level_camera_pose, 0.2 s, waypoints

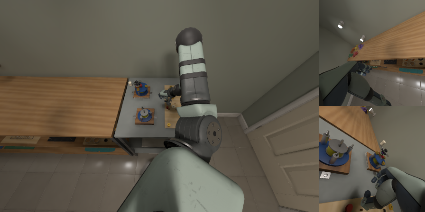R 30 627 487, -2 100 2, -74 -3 67, 15, tips 14 20 91, 14 59 92, 5 36 63, -8 34 55. L -533 312 -29, 0 100 0, 81 0 -59, 81, tips 13 10 103, 18 -89 104, 3 -89 105, -11 -90 102. Base. Head -54 55. Camera 734, 0 82 57, 100 0 0
R507657372498600502426497567015t500500500i500500500m500500500r500500500 L367578243500600500581500441081t500500500i500500500m500500500r500500500 B500500500 E500500

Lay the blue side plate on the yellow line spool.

R520658379497600503430496572016t500497499i500498499m500500499r500500499
